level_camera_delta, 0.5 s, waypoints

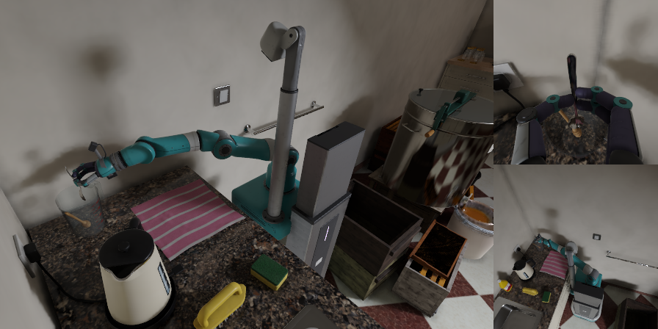R -509 543 688, -88 26 -40, -42 1 91, 1, tips 0 -9 108, 10 6 110, -10 7 109. Camera 744, 2 56 83, 100 -4 0

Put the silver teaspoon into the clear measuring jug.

R500545500504500491499t500504498i500495497m500495497
